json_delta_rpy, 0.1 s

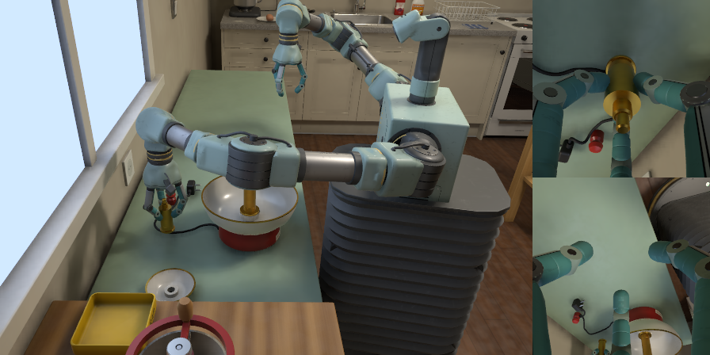R 407 -305 264, 0 0 -100, -72 70 0, 59, tips 0 -38 146, 32 19 146, -33 19 146. L 629 228 91, 0 1 -100, 42 91 1, 26, tips 0 21 146, 18 -10 146, -19 -10 146. Base. Camera 223 1095 733, 15 -85 -50, -98 -19 3

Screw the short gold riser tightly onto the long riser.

{"left": {"position": {"x": -4.1, "y": -3.8, "z": 24.8}, "rotation": {"roll": 0.0, "pitch": 0.0, "yaw": 4.9}, "grip": 0.08}}
